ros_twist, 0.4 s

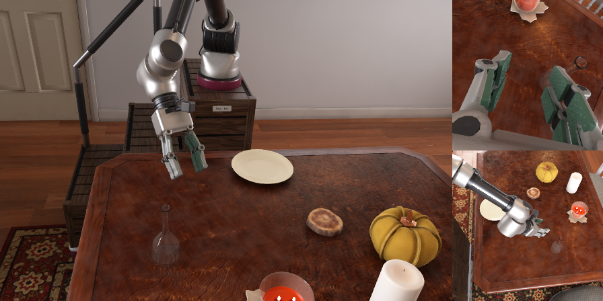R 78 -789 185, 28 -64 -71, -92 -39 0, 52. Camera 15 -1547 695, 17 84 -52, 99 -16 7

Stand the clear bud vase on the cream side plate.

twist: {linear: {x: -0.139, y: -0.113, z: -0.019}, angular: {x: 0.02, y: -0.01, z: -0.14}}
gripper: {position: 0.075}
